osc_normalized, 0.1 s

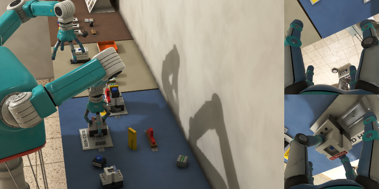R 400 -36 72, 6 15 -99, -95 32 -1, 37, tips 0 -25 121, 78 0 121, 0 25 121, -78 0 121. L 396 217 293, 0 0 -100, 0 -100 0, 126, tips 0 73 123, 73 0 123, 0 -73 123, -73 0 123. Base. Camera -299 -1539 1162, 46 73 -50, 85 -53 0

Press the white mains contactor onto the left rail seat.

[0.001, 0.001, 0.031, 0.000, 0.000, 0.000, 0.66, 0.000, 0.000, 0.000, 0.000, 0.000, 0.000, 0.000, 0.000, 0.000, 0.000, 0.000, 0.000, 0.000, 0.000, 0.000, 0.000, 0.000, 0.000, -1.00, 0.000, 0.000, 0.000, 0.000, 0.000, 0.000, 0.000, 0.000, 0.000, 0.000, 0.000, 0.000, 0.000, 0.000, 0.000]
